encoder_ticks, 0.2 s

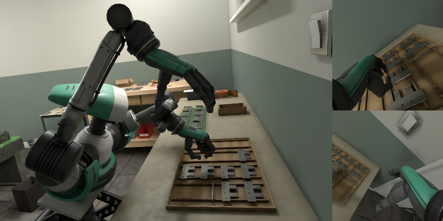R joints 161 49 -80 64 -91 109 -164, 554 -350 1174, -1 0 -100, 100 0 -1, 96, tips 15 -12 123, 21 106 124, 4 106 125, -13 107 122, -28 104 102. L joints 134 16 -87 103 64 -88 86, 572 -77 908, 17 -5 -98, -98 3 -18, 3, tips 18 -34 106, 18 -60 108, 7 -43 74, -10 -40 66, -21 -39 60. Torso joints 60. Base. Camera 621 -866 1304, -19 95 -25, 98 17 -13
3876,2604,1137,2781,1008,3286,181,96,15,-12,123,21,106,124,4,106,125,-13,107,122,-28,104,102,3574,2235,1063,3215,2778,1048,3021,3,18,-34,106,18,-60,108,7,-43,74,-10,-40,66,-21,-39,60,60,0,0,2048

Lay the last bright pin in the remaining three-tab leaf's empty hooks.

3874,2606,1137,2784,1009,3285,183,96,15,-12,123,21,106,124,4,106,125,-13,107,122,-28,104,102,3573,2116,1053,3086,2767,1059,3014,3,18,-34,106,18,-60,108,7,-44,74,-10,-41,65,-21,-39,59,61,0,0,2048
